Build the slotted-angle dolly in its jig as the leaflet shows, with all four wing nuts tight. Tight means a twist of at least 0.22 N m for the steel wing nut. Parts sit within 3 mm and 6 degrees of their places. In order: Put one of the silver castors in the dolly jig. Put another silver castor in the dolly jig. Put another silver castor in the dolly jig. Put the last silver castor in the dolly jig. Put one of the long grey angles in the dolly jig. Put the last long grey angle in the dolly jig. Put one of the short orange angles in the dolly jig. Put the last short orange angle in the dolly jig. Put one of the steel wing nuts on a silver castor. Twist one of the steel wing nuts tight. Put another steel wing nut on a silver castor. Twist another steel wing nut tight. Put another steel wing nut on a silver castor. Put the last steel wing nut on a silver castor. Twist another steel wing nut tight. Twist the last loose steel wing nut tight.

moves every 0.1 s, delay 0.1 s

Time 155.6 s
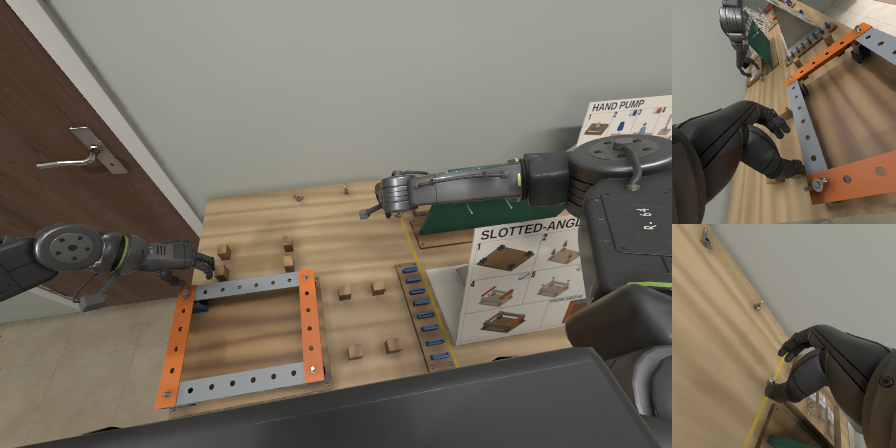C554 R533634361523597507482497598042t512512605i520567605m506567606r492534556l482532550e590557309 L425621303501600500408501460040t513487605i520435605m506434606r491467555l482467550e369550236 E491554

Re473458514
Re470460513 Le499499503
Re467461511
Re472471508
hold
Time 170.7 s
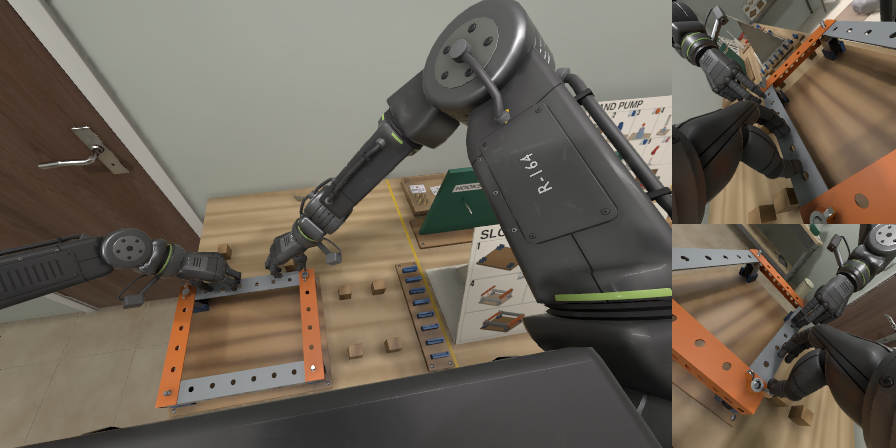C554 R473632314500600500403500477033t513520604i520565605m505566605r492534555l482533550e537528317 L434635304501600500401501485040t512486604i520434606m505434605r491467555l482467550e373555252 E491554

R515500493t498492501 Li500502499
R512500489t500492501 Lt500501501i500501500m500497501
R509500486t502493500 Li500499500
R504500484t503494500
R500500484t504495500
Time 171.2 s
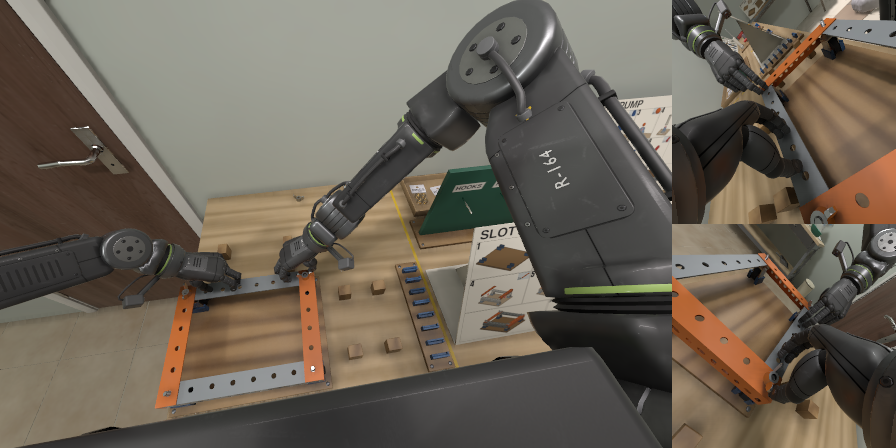C554 R478632310500600500403500477041t508512604i520565605m505566605r492534555l482533550e543529318 L434635304500600500401500485039t513486605i520435605m506434605r491467555l482467550e373554252 E491554

R495501485t505497501 Lm500498501
R491501487t506500501
R487500490t507502501 Lt500502500
R485500495t506505500
R484500499t506507500 Lm499497502
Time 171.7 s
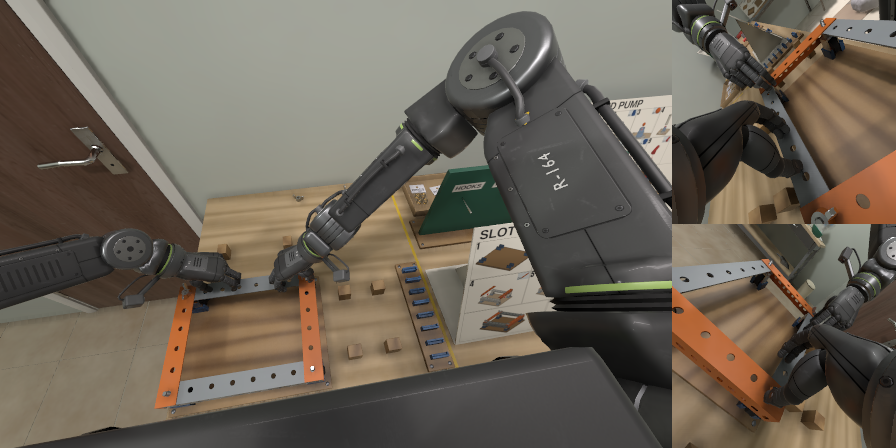C554 R475633305500600500403500477047t512506605i520565605m505566605r492534555l482533550e543531319 L434635304499600500401499485040t513487605i520434605m506434605r491467555l482467550e372554252 E491554

R484500504t504508500 Li500500501
R486500508t502509500
R490500512t500509499 Lt500501500
R494500515t498509499
R499500516t496507499
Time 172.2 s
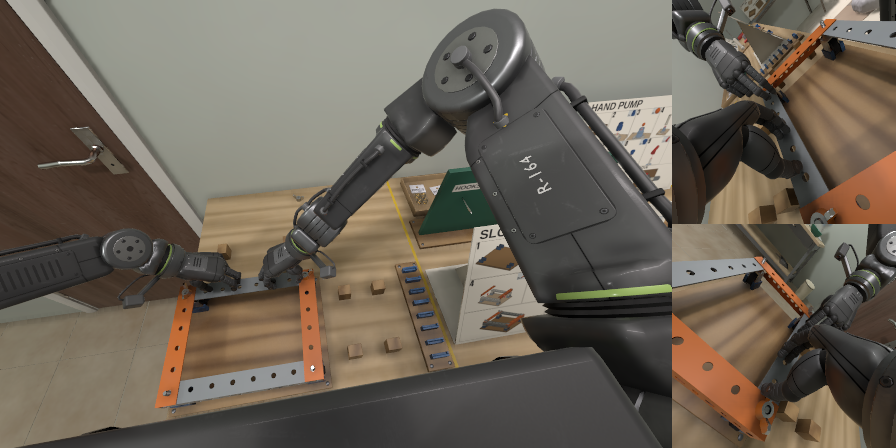C554 R470633308500600500403500477040t518512605i520565605m505566605r492534555l482533550e537530318 L434635304500600500401500485040t512487604i519435606m505435605r491467555l482467550e373554252 E491554

R503500516t495505499 Li501499500m500496501
R508500514t494502500
R511500511t494500500e507499501
R514501508t494497500e512500502 Li501500500
R516501504t494495500e515502503
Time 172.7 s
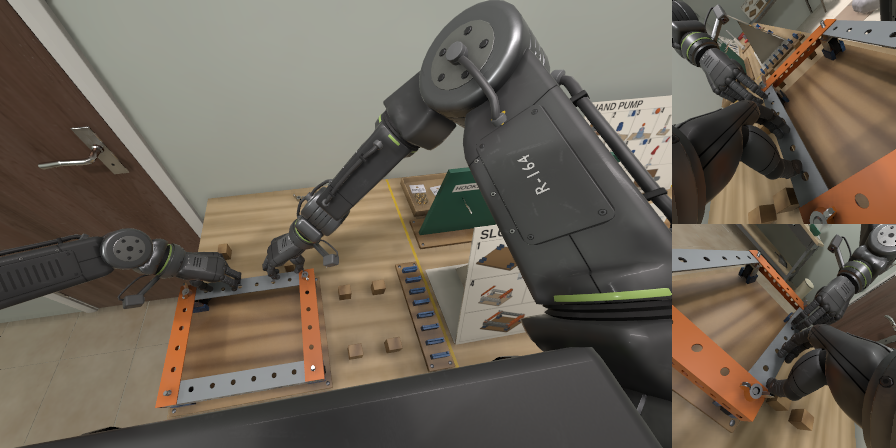C554 R471632313500600500403500477033t515520604i520565605m505566605r492534555l482533550e536529317 L434635304501600500401501485040t512487604i520434605m505434605r491467555l482467550e373555252 E491554

R517501499t495493500
R516501494t497492501
R514500490t499492501 Lt500502501
R510500487t501492501
R505500485t503494501
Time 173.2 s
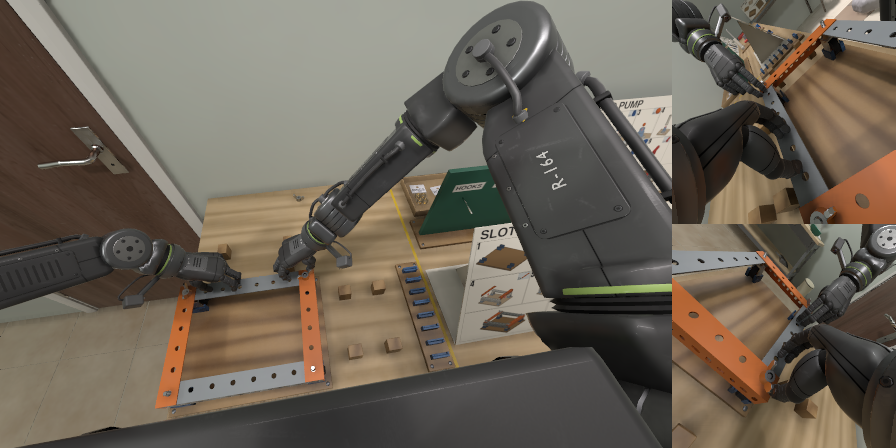C554 R477633312500600500403500477038t508515604i520565605m505566605r492534555l482533550e542529318 L434635304500600500401500485040t513487604i520434605m505434605r491467555l482467550e373554251 E491554

R500500485
R496500485t505497500 Li500501500
R492500487t506499500
R488500489t507501500
R485500493t507503500
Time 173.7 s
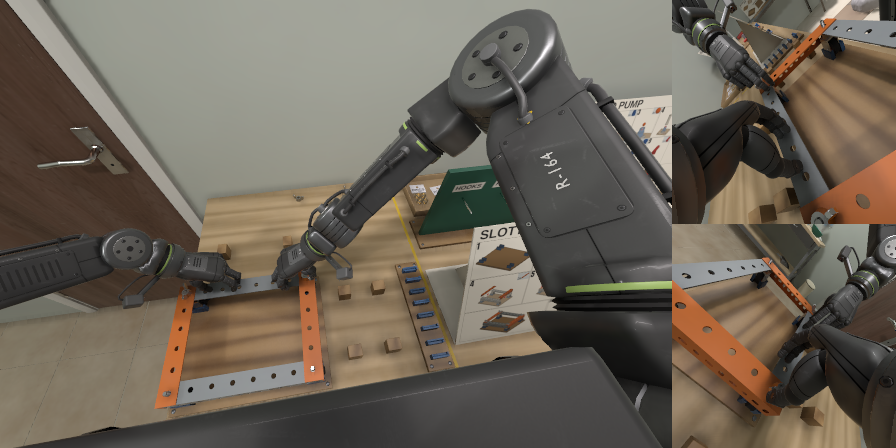C554 R476633306500600500403500477046t509507604i520565605m505566605r492534555l482533550e544531319 L434635304500600500401500485040t513487605i520434605m505434605r491467555l482467550e372554252 E491554

R484500498t507505500
R484500503t505507500 Li499500500
R485500507t503509500
R489500511t501510500
R493500514t499510500
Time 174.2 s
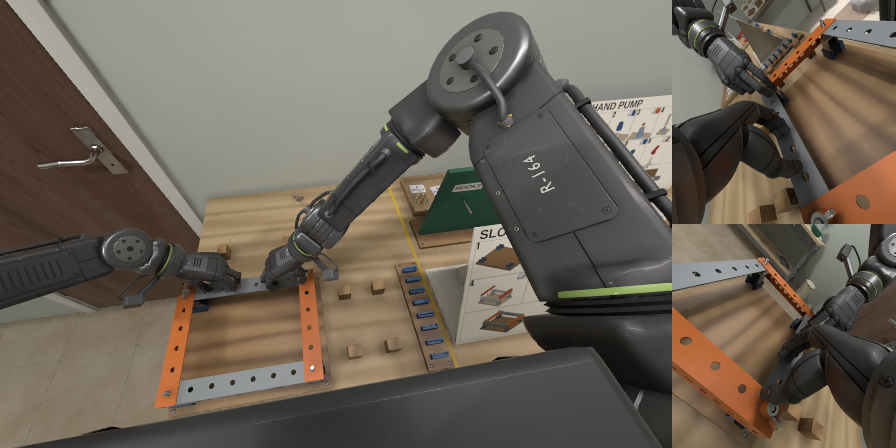C554 R470633306500600500403500477044t517509605i520565605m505566605r492534555l482533550e538531318 L434635304500600500401500485040t512487605i520435605m505434605r491467555l482467550e372554252 E491554

R498500516t497508500 Lt500502500
R502500516t495506499
R506500515t494503499
R510501512t493501499
R514501508t493498500
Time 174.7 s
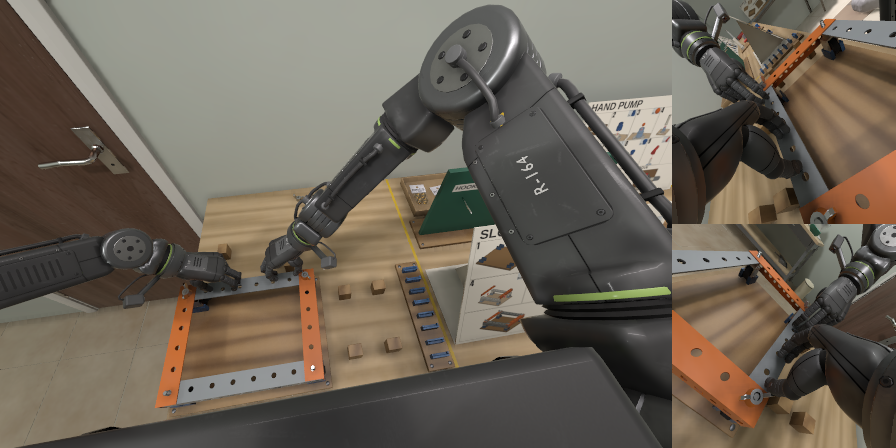C554 R470633312500600500403500477033t517520604i520565605m505566605r492534555l482533550e536529318 L434635304500600500401500485040t512487604i520434605m505434605r491467555l482467550e373554252 E491554

R516501505t493495500
R516501500t494493501 Li500501501
R515501495t496492501 Lm500497502
R512501491t498491501
R508500490t501492501
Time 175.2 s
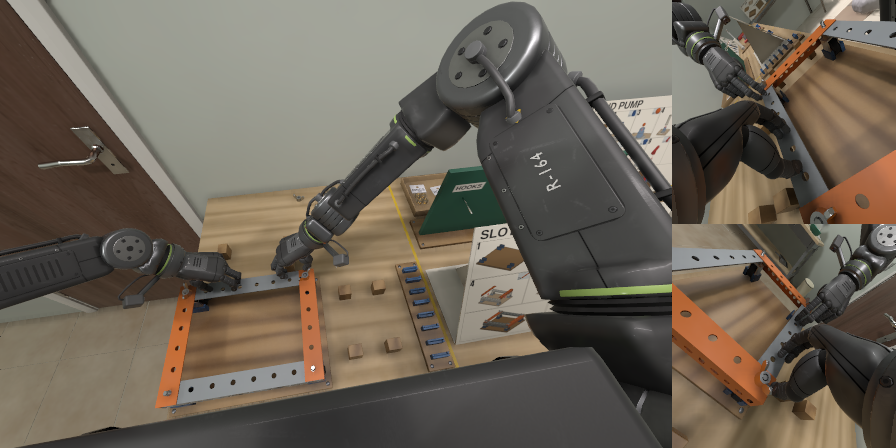C554 R476633313500600500403500477036t508517604i520565605m505566605r492534555l482533550e541529318 L434635304501600500401501485040t512487604i520434606m505434605r491467555l482467550e373554252 E491554

R505500491t503493500
Rt504494500 Lt501502500
R501500497t505496500 Li500500499
Rt506497500 Lm501496501
Rt507499500
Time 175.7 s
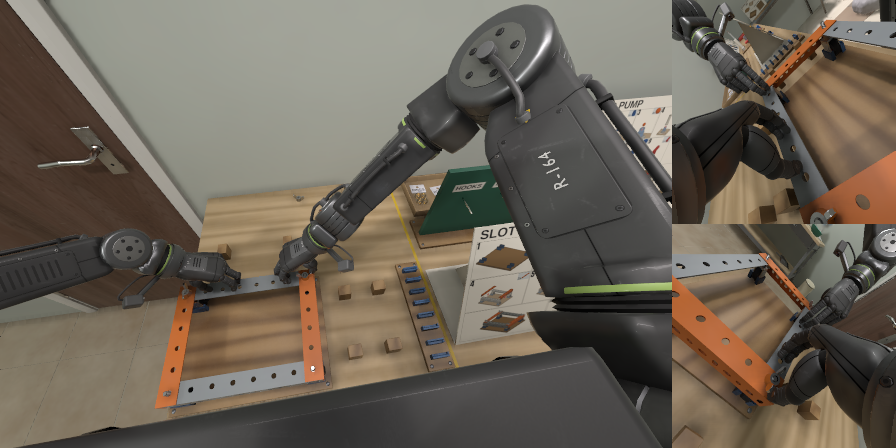C554 R478633310500600500403500477043t509510604i520565605m505566605r492534555l482533550e544530318 L434635304501600500401501485040t513487604i520435605m505435605r491467555l482467550e373555251 E491554

hold
Rt506501501 Lt500502501
hold
Rt505502501 Li500499501m500496502
Rt504502500
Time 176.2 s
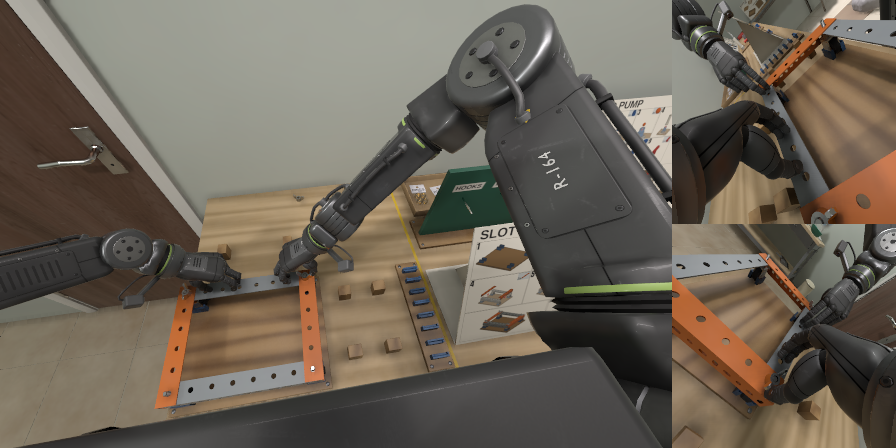C554 R477633310500600500403500477043t513510605i520565605m505566605r492534555l482533550e543530318 L434635304500600501401500485040t513487604i520435605m506434605r491467555l482467550e372554251 E491554

R501500497t504503500
R502500494 Li500499500
R501500490 Lm499496501
R498500487t503503500
R494500487
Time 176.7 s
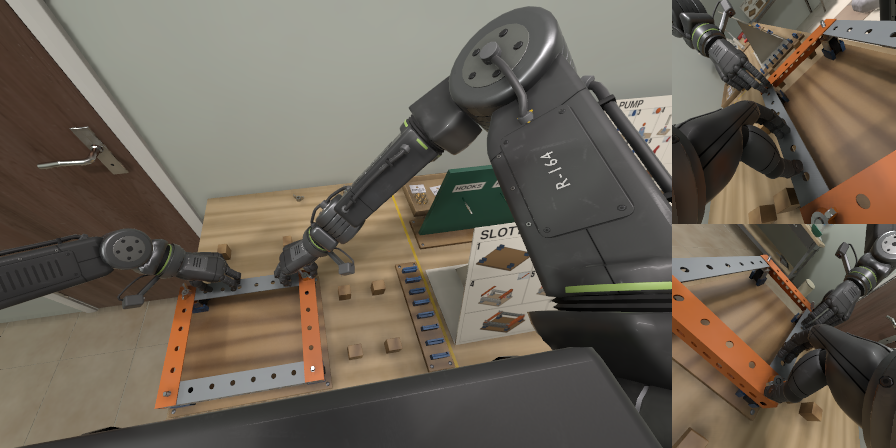C554 R478633308500600500403500477041t513512605i520565605m505566605r492534555l482533550e544530319 L434635304500600500401500485040t513487605i520435605m505434605r491467555l482467550e372554251 E491554

R489500489 Lt500502500i501498500
R486500492t503503499
R484500496t502504499
R485500501
R486500506t499505500
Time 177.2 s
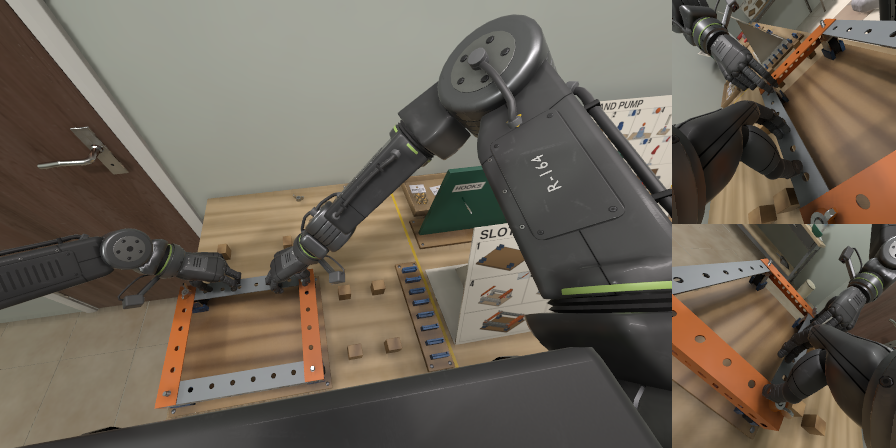C554 R473633305500600500403500477042t516511604i520565605m505566605r492534555l482533550e542532319 L434635304500600500401500485040t513487604i520435605m505434605r491467555l482467550e372554252 E491554

R488500511t498505500
R491500514t497505500 Lt500502501m500496502
R496500515t496504500
R501500516
R505500515t495502499
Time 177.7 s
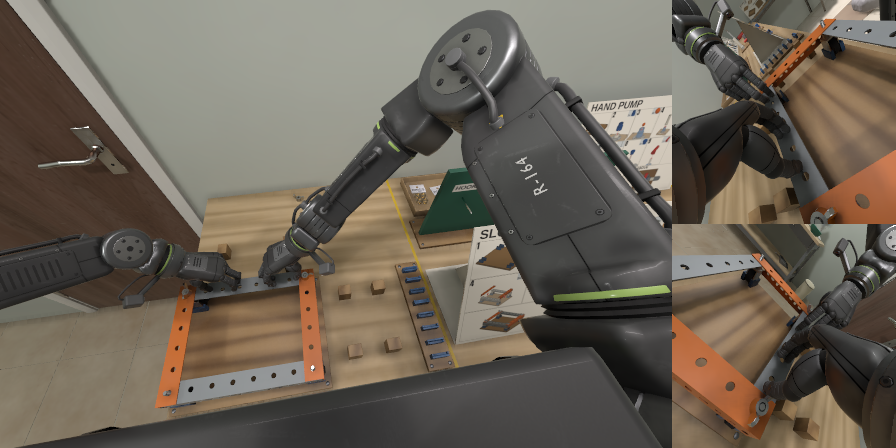C554 R469633309500600500403500477038t516515605i520565605m505566605r492534555l482533550e536531318 L434635304500600501401500485040t513487605i520434605m505434605r491467555l482467550e373554252 E491554

R509501513t494500499 Lm501497501
R513501510 Li500501500
R515501507t494496500
R516501502t495495501 Li499501500
R516501497t497493501
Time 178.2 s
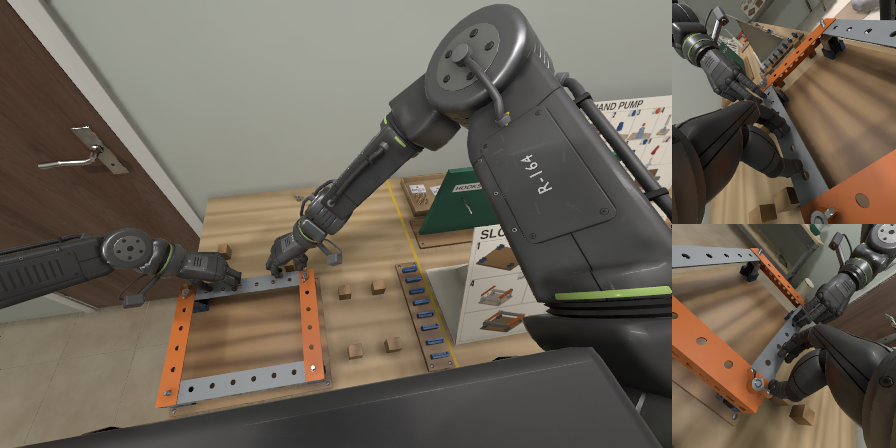C554 R473633314500600500403500477034t511519603i520565605m505566605r492534555l482533550e537529318 L434635304500600500401500485040t513486605i520434605m505434605r491467555l482467550e373554252 E491554

R515500492t499493501 Lt499503500i499501500
R512500488t502493500
R507500486t503494500
R502500485t504495500 Lt499503500
R498500486t505497501
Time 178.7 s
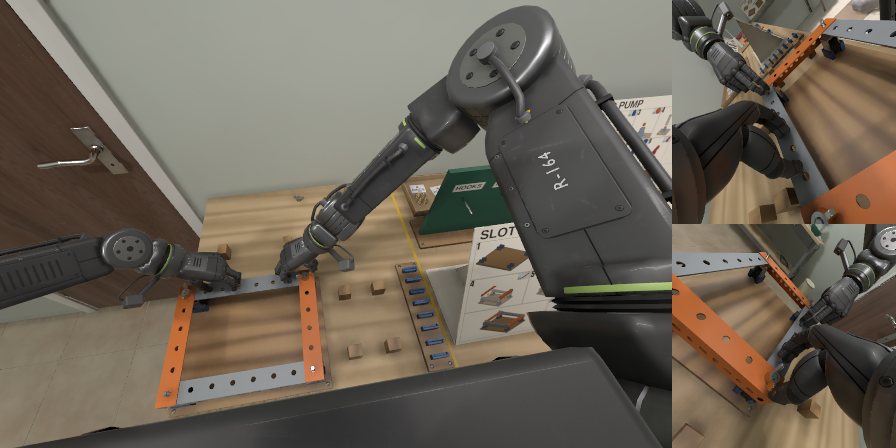C554 R478633310500600500403500477042t508511604i520565605m505566605r492534555l482533550e544530319 L434635304500600500401500485040t513487605i520434605m505434605r491467555l482467550e372554252 E491554

R495500487t506499501
R493500490t507501501
R492500492t507503500
R492500495t507505500
R493500496t506506500 Lm500497502
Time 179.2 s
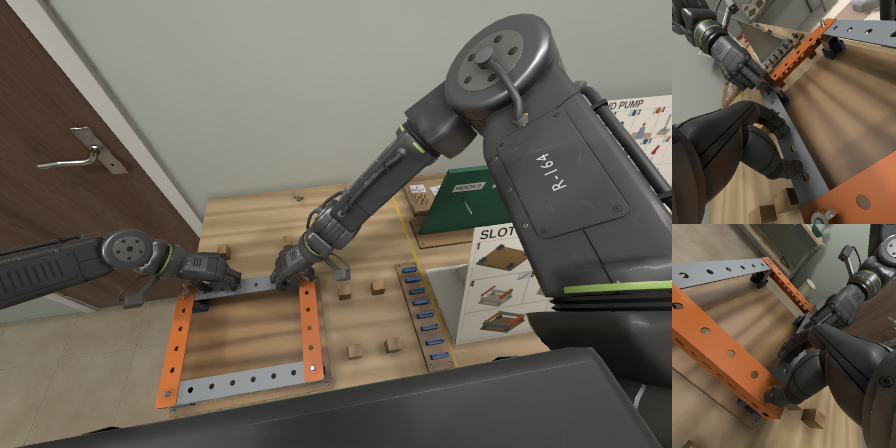C554 R476633306500600500403500477046t511507605i520565605m505566605r492534555l482533550e544532319 L434635304500600500401500485040t513487604i520435605m505435605r491467555l482467550e372554251 E491554

R493500498t506508500
R494500498t505510500 Li500500501
R494500499t505512499 Lm500496502
R494500499t504514499 Li500499501
Rt504515499 Lt499501500
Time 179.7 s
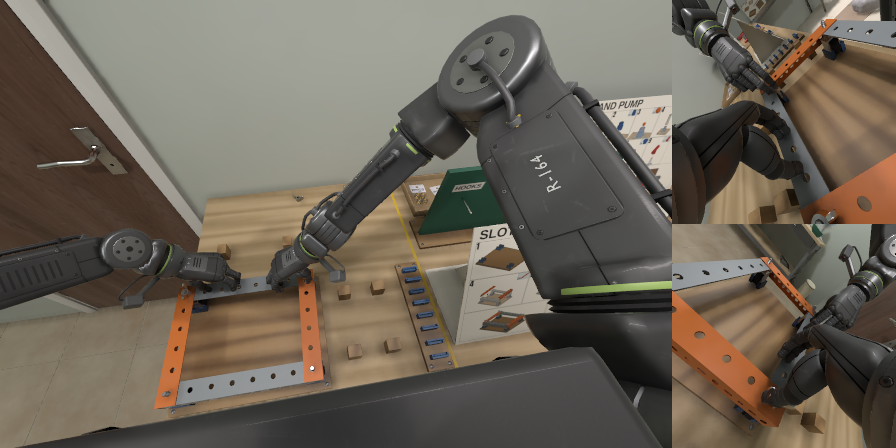C554 R474634305500600500403500477048t513505604i520565605m505566605r492534555l482533550e541532319 L434635304501600500401501485040t513488604i520436606m505436605r491467555l482467550e372554251 E491554

Rt503517499 Lt499500500i501498500m500495501
Rt503519499
Rt502521498 Li501497500m500494501
Rt502522498 Lt499500500
Rt502521497
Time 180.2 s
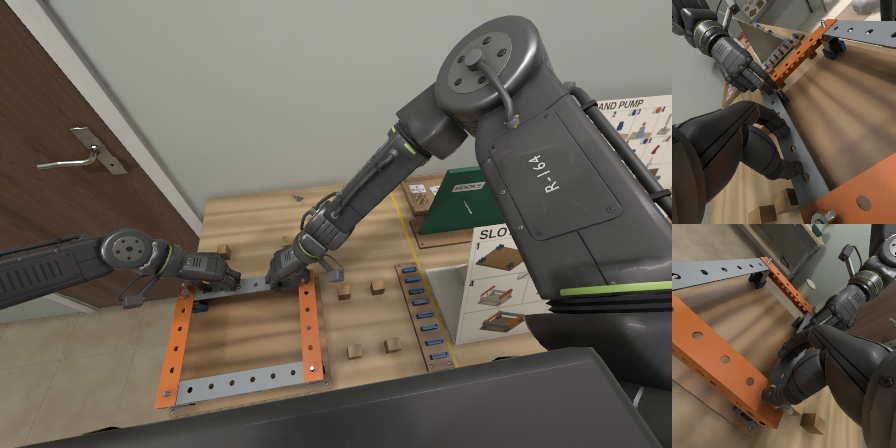C554 R473634305500600500403500477046t514507605i520565605m505566605r492534555l482533550e541532319 L434635304500600500401501485040t513488604i520435605m505435605r491467555l482467550e372554251 E491554

Rt501521497 Lt499499500i501497500
Rt501522497 Lt499499501
R496499499t501522497 Lm500494502
Rt501523497
Rt501523496
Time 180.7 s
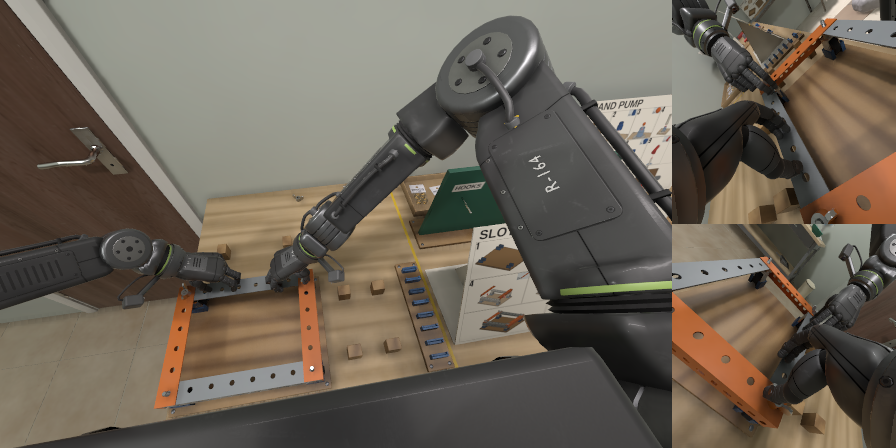C554 R473634306500600500403500477043t514510605i520565605m505566605r492534555l482533550e541532319 L433635304500600500401500485041t513488605i521434605m505435605r491467555l482467550e372554251 E491554

Lt499499500
Rt500523496
R497499499 L499504499i499499501
R501499499 L499493499t499498500
R504496499t500523495 L501482502t499496500i499503500m500500501
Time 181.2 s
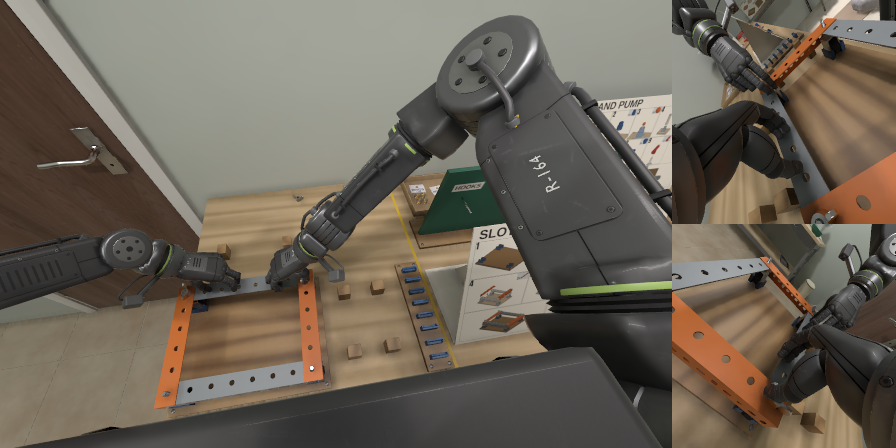C554 R473633306500600500403500477041t514511605i520565605m505566605r492534555l482533550e541532319 L433635304500600500401500485041t512487605i520433606m505434605r491467555l482467550e372554251 E491554

R503485499t500523495 L506474509500497500500t501489498i499506499m500507498
R502476499t499511498i500499500m500498500 L512474519501494500500t503476494i499513497m500517495r500500498l500500498
R504473503500504500500i500498500 L521484532502487500500t501501500i500501500m500503499r500500499l500501500
R508479508500509500500t497504499 L528494544504482500500r500500501e516494541
R515488513500516500500t499494501i500499500 L534501553504479500500i501495501l500500501e522495549
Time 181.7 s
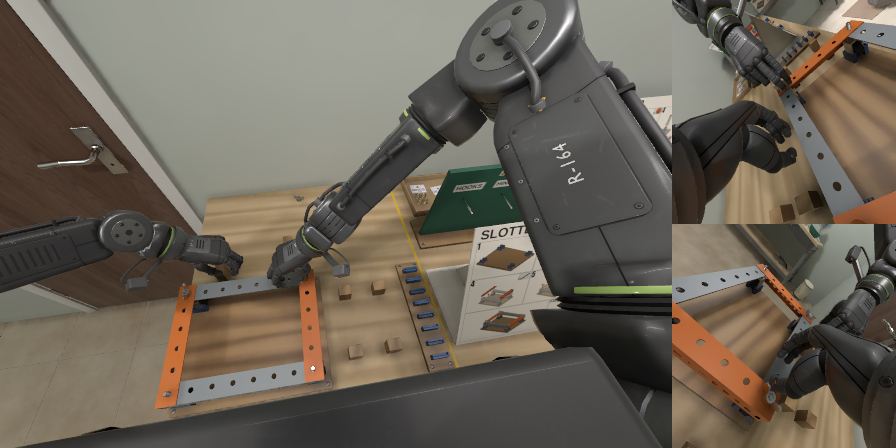C554 R476627306500600500402500479026t513525603i520564605m505564605r492534555l482533550e544526317 L438627312500600501403500476021t514474603i519440605m505442604r491467554l482467549e374552254 E491554

R520495516500520500500t500491502 L537504558505478500500e528492554
R523498518500523500500t500491501e527510501 L539504559505477500500e533494554
R523499517500523500500e543520502 L539505559505477500500e536497553
R521499517500523501500t500497500e544523500 L538504558505477500500
R522499517500523500500e545527498 L537505558506478500500
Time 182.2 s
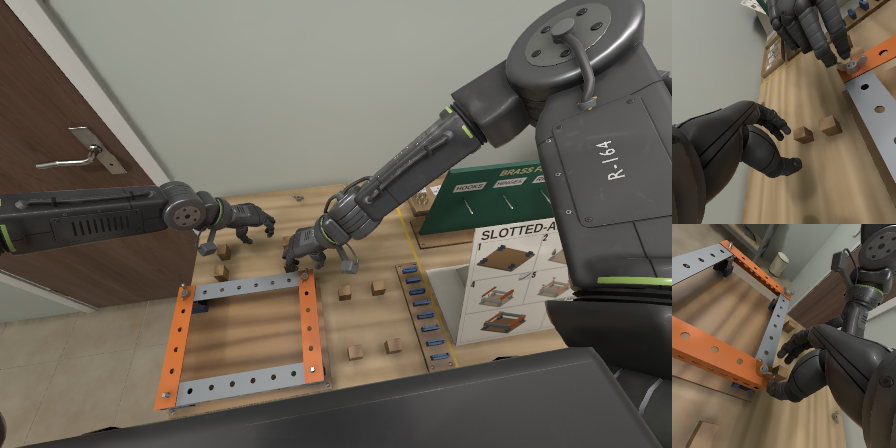C555 R483624313500600500400500509035t512516604i520564605m505564605r492534555l482533550e558527317 L453629336498600506416501446034t513484605i520437605m505437605r491467556l482467550e385549275 E491554

R523500518500523500500e537520496 L538505558506478500500
R522500518500523500500e531517495 L535504556506479500500
R522500518500523500500e528516494 L531504549505481500500
R522500517501523500500 L524503539504484500500
R521499517501523500500 L517502528503488500500
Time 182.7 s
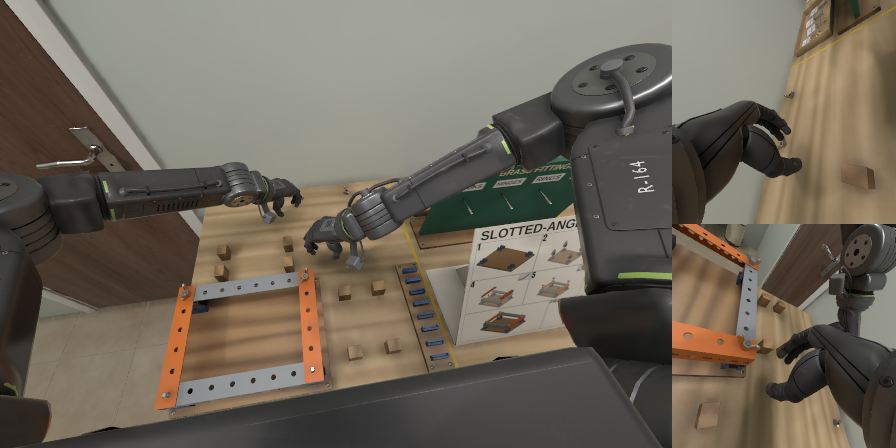C555 R493624321500600499409500542036t512515604i520564605m505564605r492534555l482533550e574537315 L467631359495599510435505424035t513484605i520437605m505437605r491467556l482467550e402556290 E491554

R521499517501523500500 L511501517503492500500
R521499517500523500500
R521500518500523500500
R521500518500524499500 L500500500
R521500518500524499500e508506496
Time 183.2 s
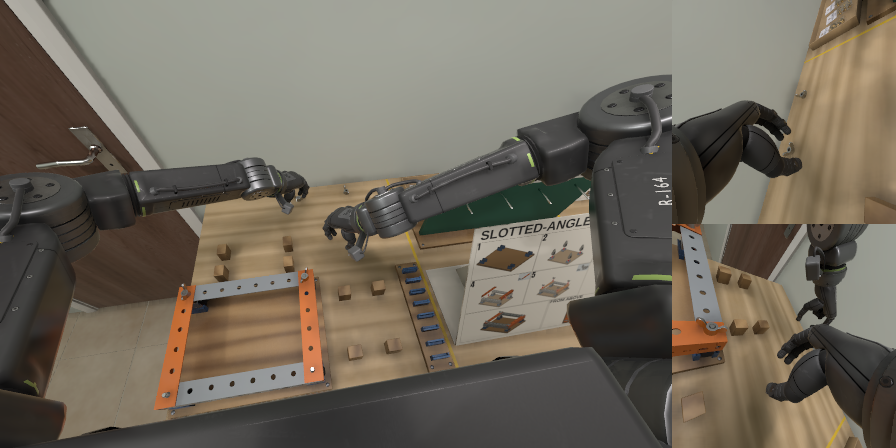C555 R502624329499600500429500570036t512515604i520564605m505564605r492534555l482533550e584542312 L471631365494599512443507418035t513484605i520437605m505437605r491467556l482467550e409560294 E491554

R521499518501523500500e508503496
R521499518501523500500
R521499518501523500500
R521499517500523499500
R521499517500523499500 L500499499
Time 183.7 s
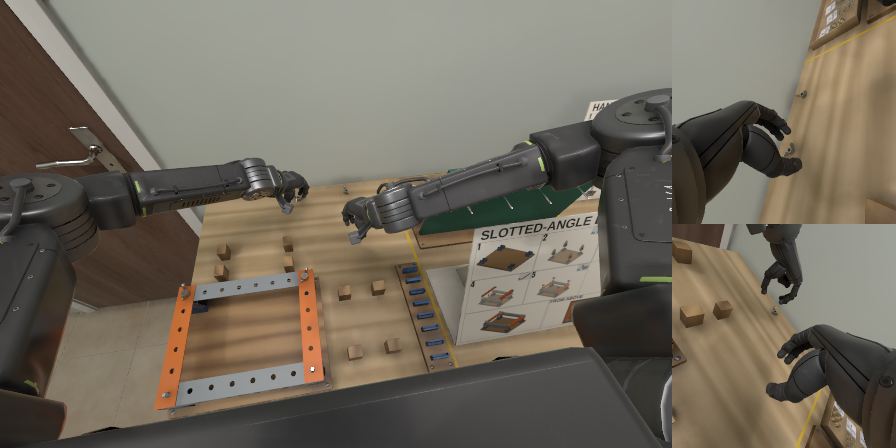C555 R511624337499600500457500590036t512515604i520564605m505564605r492534555l482533550e588544310 L471631366494599513443507419035t513484605i520437605m505437605r491467556l482467550e409560294 E491554

R519500516500522499500
R517500514500519500500
R513499511501514500500
R507499506501508500500
hold
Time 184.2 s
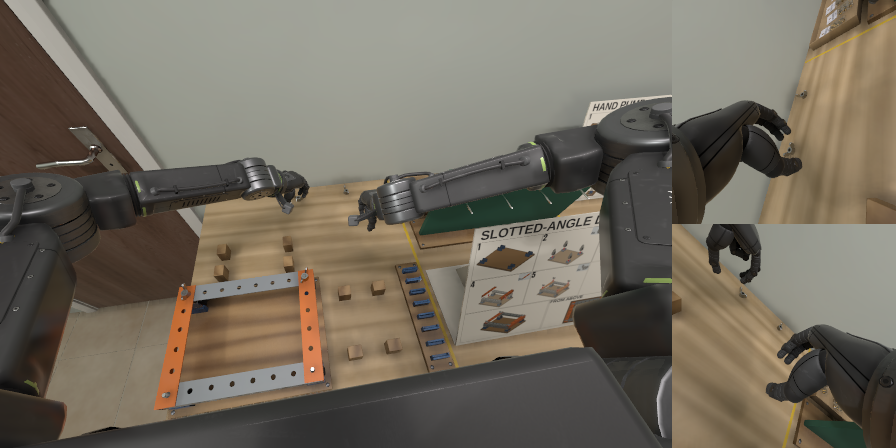C555 R518624343499600500483500599036t512515604i520564605m505564605r492534555l482533550e590546309 L471631366494599513443507419035t513484605i520437605m505437605r491467556l482467550e409560294 E491554

hold
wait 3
R500499498 L499499498
R500499497
hold
hold
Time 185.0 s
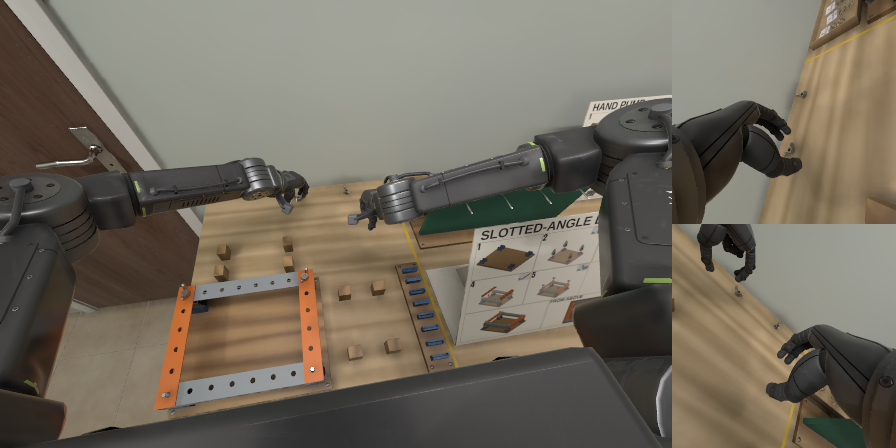C555 R519624343500600500485500599036t512515604i520564605m505564605r492534555l482533550e590546309 L471631365494599513442507419035t513484605i520437605m505437605r491467556l482467550e409560294 E491554

hold
hold
B505500500
B515501500
B526503499
B529503499
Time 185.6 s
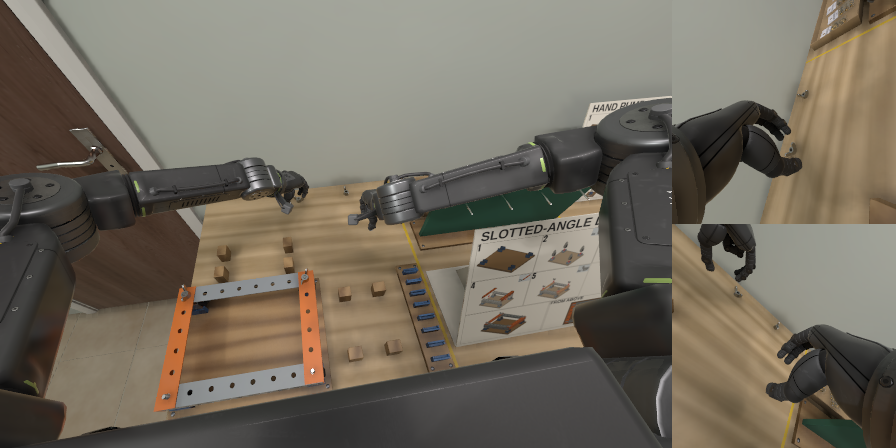C554 R518623344499600501485499599036t512515604i520564605m505564605r492534555l482533550e589546311 L471631366494599513443508419035t513484605i520437605m505437605r491467556l482467550e408560296 E491554

B523502500
B511501500
hold
hold
hold
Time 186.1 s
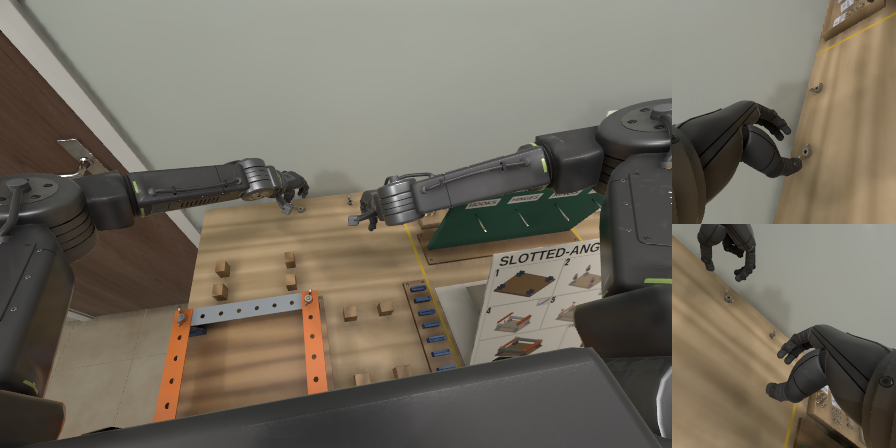C555 R519624342500600500485500599036t512515604i520564605m505564605r492534555l482533550e591546307 L471631364494599513442507419035t513484605i520437605m505437605r491467556l482467550e409560292 E491554

hold
hold
hold
hold
hold
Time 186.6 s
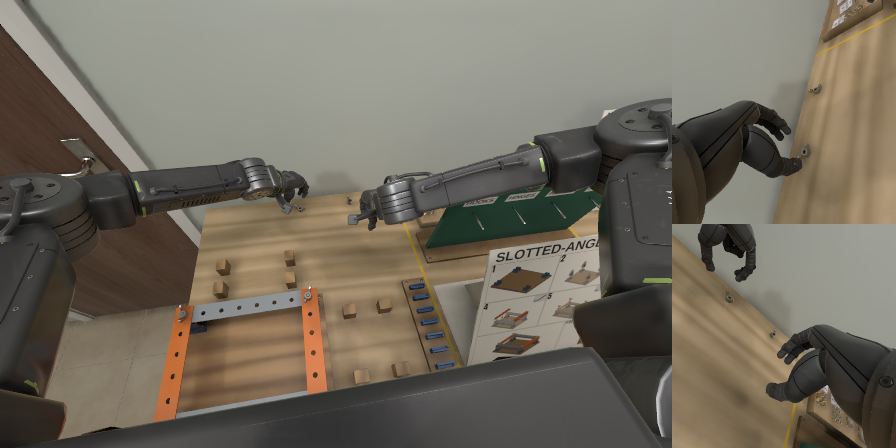C555 R519624343500600500485500599036t512515604i520564605m505564605r492534555l482533550e590546308 L471632365494599512443507418035t513484605i520437605m505437605r491467556l482467550e409560293 E491554

hold
hold
L500501500
L499507504t500501500i500499500m500499500
L499514509
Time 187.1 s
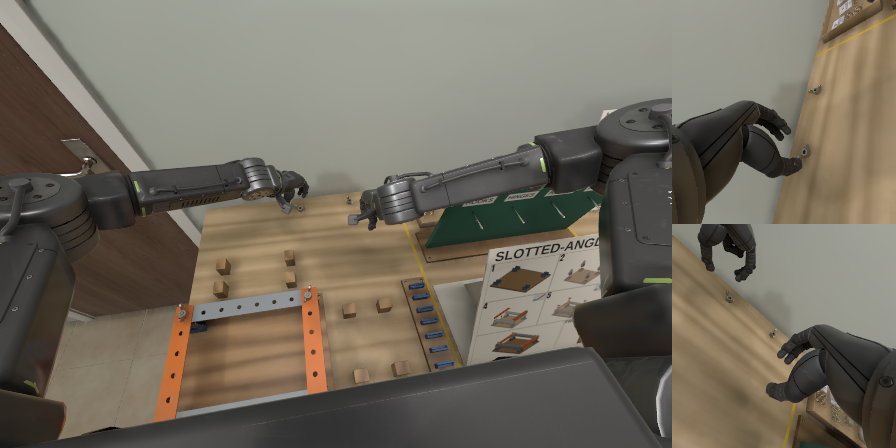C555 R519624343500600500485500599036t512515604i520564605m505564605r492534555l482533550e590546309 L471631366494599513443507418035t513484605i520437605m505437605r491467556l482467550e409560294 E491554

L499524516
L499529520
L499523515
L499513508
hold
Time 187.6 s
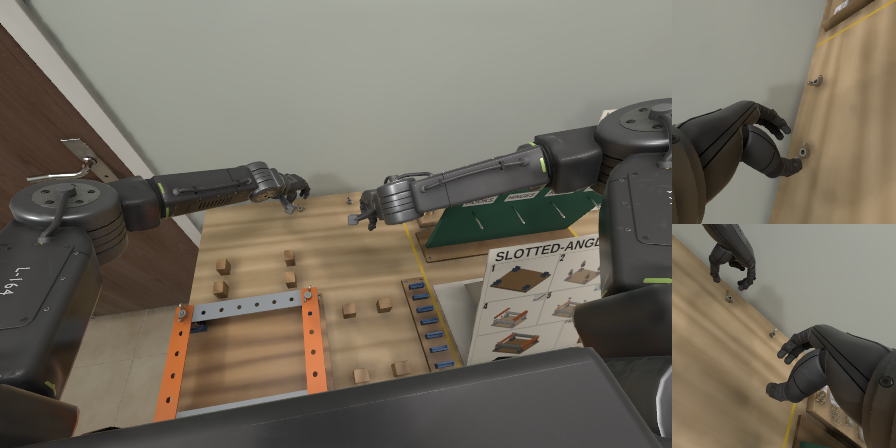C555 R519624343500600500485500599036t512515604i520564605m505564605r492534555l482533550e590546309 L471640372495599512442507419036t513485605i520436605m505436605r491467556l482467550e416565296 E491554

hold
hold
hold
Le505492504
Le510480508
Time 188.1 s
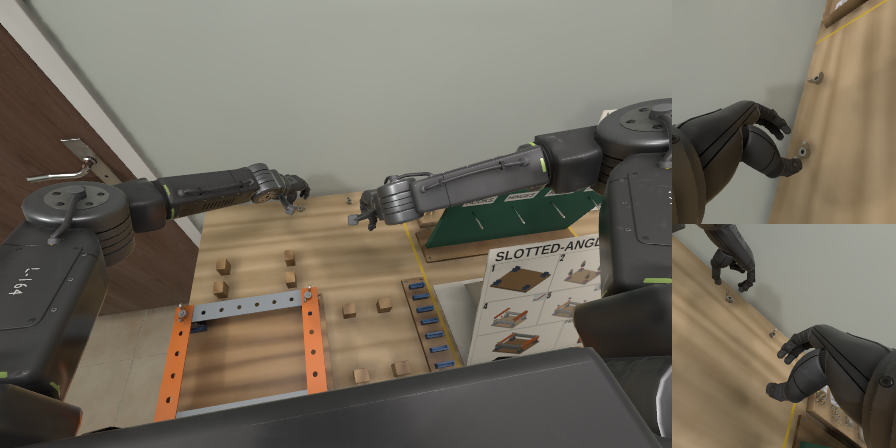C555 R519624343500600500485500599036t512515604i520564605m505564605r492534555l482533550e590546309 L471642373494599513442507419036t513485605i520436605m505436605r491467556l482467550e417566297 E491554

L500499498e516471512
Le521468513
Le523471512
Le523473509
Le523478508
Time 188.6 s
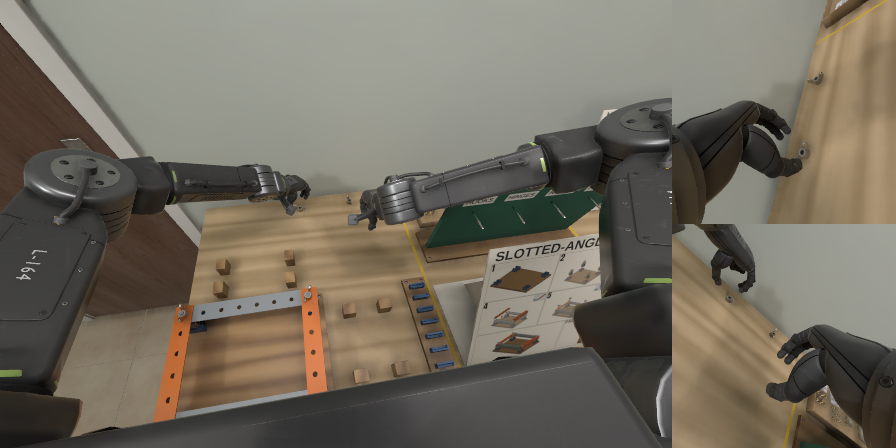C555 R519624343500600500485500599036t512515604i520564605m505564605r492534555l482533550e590546309 L471642373495599513442508419036t513485605i520436605m505436605r491467556l482467550e422556301 E491554

Le521484507
hold
hold
hold
L499499498
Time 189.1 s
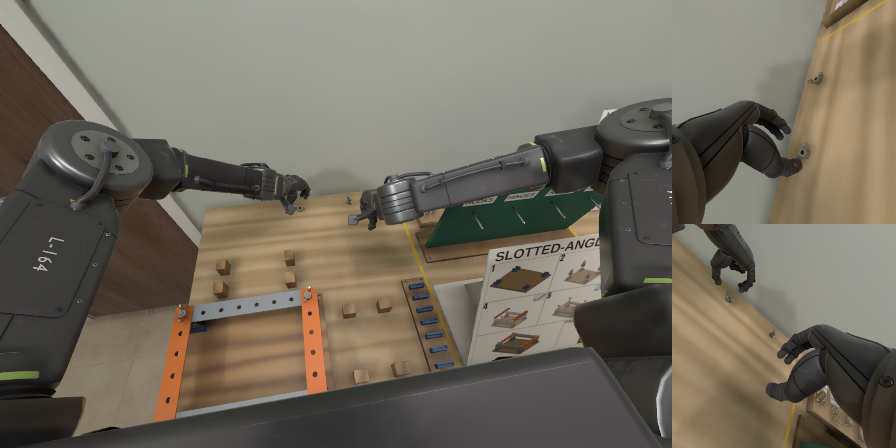C555 R519624343500600500485500599036t512515604i520564605m505564605r492534555l482533550e590546309 L471642373495599513442507419036t513485605i520436605m505436605r491467556l482467550e428549303 E491554

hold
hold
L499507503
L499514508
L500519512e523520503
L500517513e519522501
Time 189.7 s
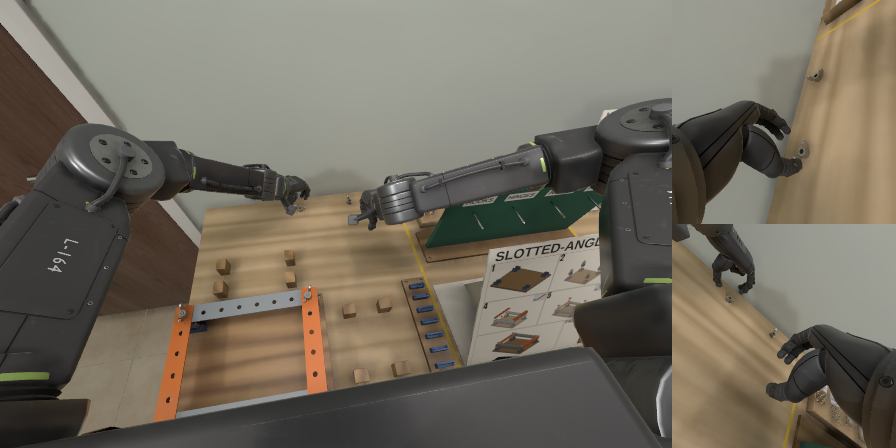C555 R519624343500600500485500599036t512515604i520564605m505564605r492534555l482533550e590546309 L470644375494599513443507418036t513485605i520436605m505436605r491467556l482467550e431551303 E491554

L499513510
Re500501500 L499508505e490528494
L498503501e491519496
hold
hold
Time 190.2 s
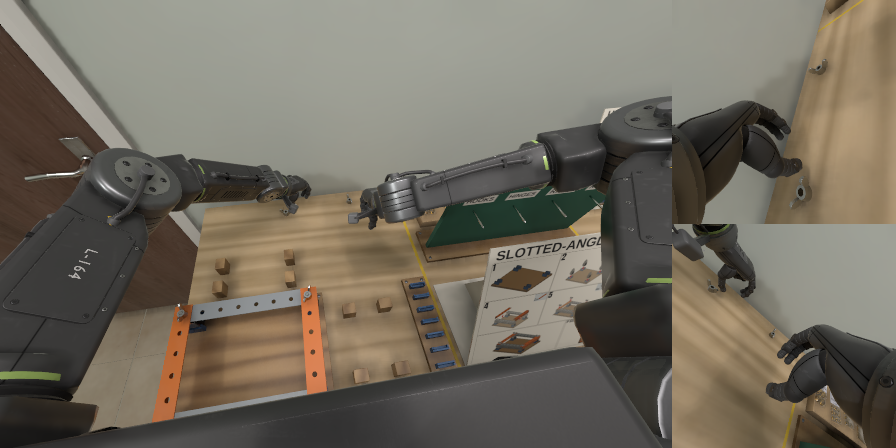C555 R519623343500600500485500599036t512515604i520564605m505564605r492534555l482533550e590546308 L470648378494599513443507418036t513485605i520436605m505436605r491467556l482467550e432559303 E491554

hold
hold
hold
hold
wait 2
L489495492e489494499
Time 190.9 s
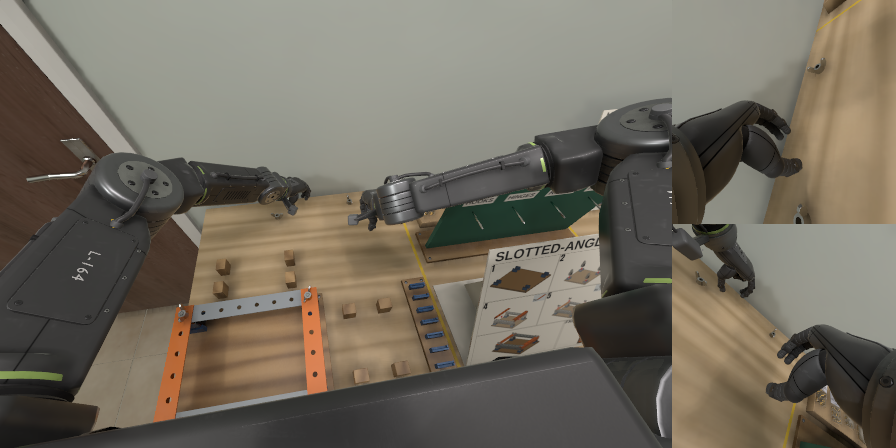C555 R519624343500600500485500599036t512515604i520564605m505564605r492534555l482533550e590546309 L470649378494599513442507419036t513485605i520436605m505436605r491467556l482467550e432560302 E491554

L479493488500499500500t500497500i500502500m500502500e476491496
L475493486499494499500t500494499e466497492
L477495487499488497500t501482496i499508499m500508498r500499498l501500499e462510488
L481498489499483496500t500498500i500501500m500501500r500499500l501500500
L482500491499479496500t501488497i499507499m500506498r500500498l501500499
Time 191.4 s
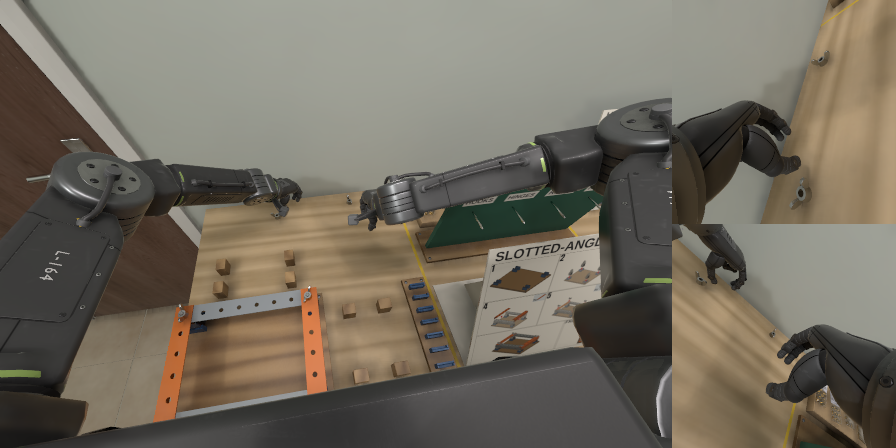C555 R519624343500600500485500599036t512515604i520564605m505564605r492534555l482533550e590546309 L463647375495599511447507415027t513479604i520439605m505439605r491466555l482467550e423559300 E491554

L482501492499477495500t499508502i500498501m500498501r500500501l500500501
L482503492499477495500
L482503492499477495500
L483504492498479495500
L488502494499485497500
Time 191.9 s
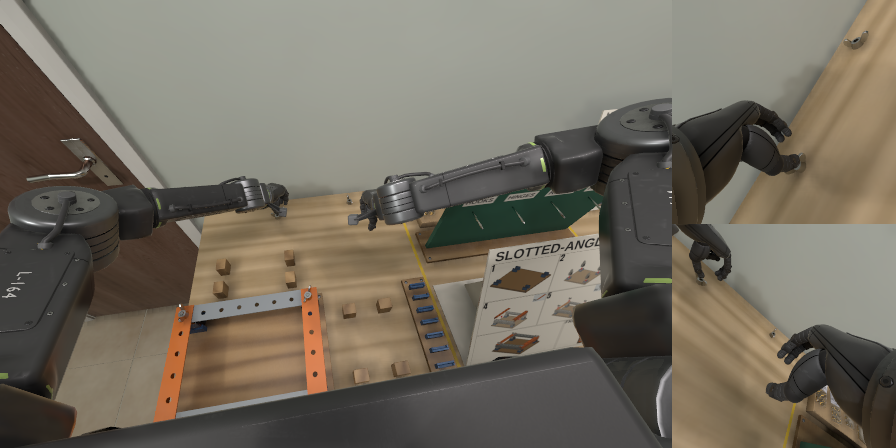C555 R519624343500600500485500599036t512515604i520564605m505564605r492534555l482533550e590546309 L456648372499600508477508403028t512480604i519440606m505440605r491466556l482467550e412567294 E491554

hold
hold
hold
hold
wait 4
L500507499
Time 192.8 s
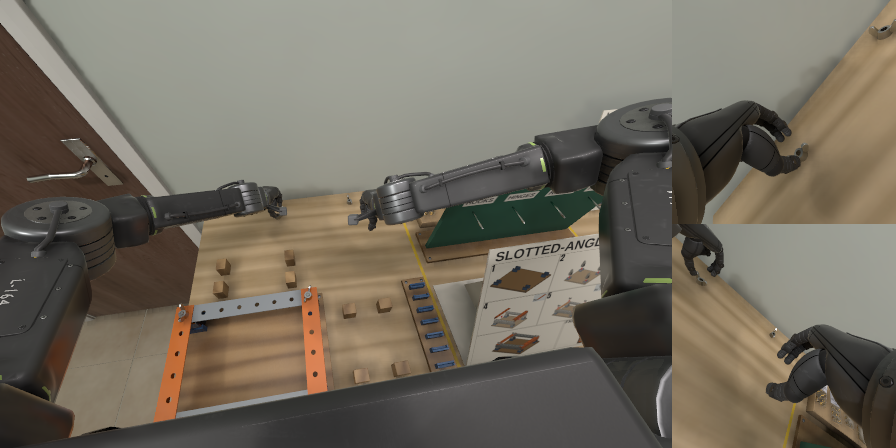C555 R519624343500600500485500599036t512515604i520564605m505564605r492534555l482533550e590546309 L453649371500600507491507401029t512481605i519440606m505440605r491466556l482467550e410569293 E491554

L499514498500500499500
L499519498
L499517498
L500512498
hold
